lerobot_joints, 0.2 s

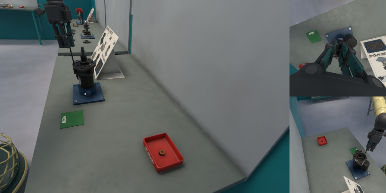R joints 140 39 54 109 -61 -82 -82, 673 -179 268, 7 -8 -99, 67 74 -2, 18. Torso joints 480. Base. Camera 608 -959 464, 47 70 -53, 86 -50 9
{"j1.pos": 140.4, "j2.pos": 39.4, "j3.pos": 54.4, "j4.pos": 109.0, "j5.pos": -60.7, "j6.pos": -82.0, "j7.pos": -82.4, "grip.pos": 16, "t1.pos": 479.8, "forward.pos": 0.0, "left.pos": 0.0, "turn_left.pos": 0.0}

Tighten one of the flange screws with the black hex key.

{"j1.pos": 140.4, "j2.pos": 39.5, "j3.pos": 54.4, "j4.pos": 109.0, "j5.pos": -60.6, "j6.pos": -82.0, "j7.pos": -82.5, "grip.pos": 0, "t1.pos": 479.7, "forward.pos": 0.0, "left.pos": 0.0, "turn_left.pos": 0.0}
